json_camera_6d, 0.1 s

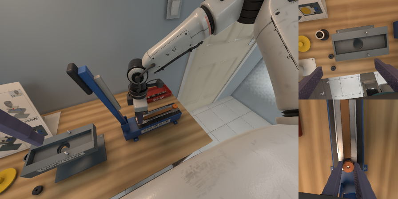R -48 93 492, -5 69 72, 21 71 -67, 27. L -338 119 225, 0 68 73, 91 -30 28, 128. Base. Head -24 47. Camera 517, 0 -68 -73
{"right": {"position": [-0.048, 0.093, 0.492], "rotation": [0.976, -0.122, 0.183, 0.214, 0.714, -0.667], "gripper": 0.027}, "left": {"position": [-0.338, 0.119, 0.225], "rotation": [-0.406, -0.668, 0.623, 0.914, -0.297, 0.277], "gripper": 0.128}, "base": [0.000, 0.000, 0.000], "head": [-0.418, 0.822]}

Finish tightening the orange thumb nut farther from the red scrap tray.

{"right": {"position": [-0.047, 0.092, 0.491], "rotation": [0.978, -0.118, 0.171, 0.203, 0.710, -0.674], "gripper": 0.042}, "left": {"position": [-0.337, 0.119, 0.225], "rotation": [-0.406, -0.668, 0.623, 0.914, -0.297, 0.277], "gripper": 0.128}, "base": [0.000, 0.000, 0.000], "head": [-0.420, 0.820]}
